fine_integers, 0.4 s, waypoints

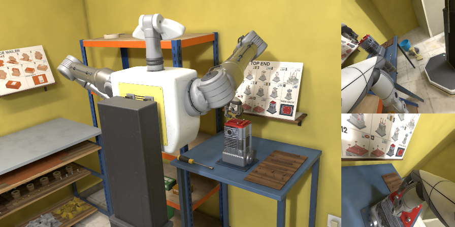R 615 -9 242, 0 0 -100, 48 -88 -1, 5, tips 17 35 122, 19 67 124, 7 47 80, -11 43 71. L 311 360 117, 0 0 -100, -30 95 0, 74, tips 9 10 133, 16 -112 134, 6 -47 81, -11 -43 72. Base. Camera -827 -788 817, 73 61 -31, 62 -78 -8
61533,-855,24164,-30386,-7796,44,544,1715,3538,12242,1853,6704,12404,715,4700,8006,-1065,4334,7137,31118,35976,11661,-4780,31042,45,7363,874,1018,13296,1638,-11249,13417,621,-4682,8074,-1072,-4337,7188,0,0,0

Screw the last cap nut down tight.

61654,-982,24188,-24577,-19489,22,586,1697,3535,12238,1811,6670,12406,713,4708,8023,-1053,4341,7059,31135,35995,11645,-4782,31034,54,7391,877,1037,13326,1661,-11262,13416,619,-4681,8065,-1070,-4338,7180,-5,2,2
